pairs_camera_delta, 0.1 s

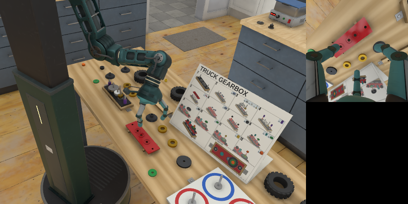R -18 58 1100, -5 78 63, 56 -50 66, 99, tips 0 -58 153, 50 29 153, -50 29 153. Base. Camera 836, 5 -78 -63

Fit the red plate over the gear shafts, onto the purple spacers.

position x=-5 y=+11 z=-4 rotation rx=-0.8 ry=+7.1 rz=+6.3 grip=+1 thumb thumb_x=+0 thumb_y=-1 thumb_z=+0 index index_x=+0 index_y=+0 index_z=+0 middle middle_x=+0 middle_y=+0 middle_z=+0 | base forward=+0 left=+0 turn_left=+0.0
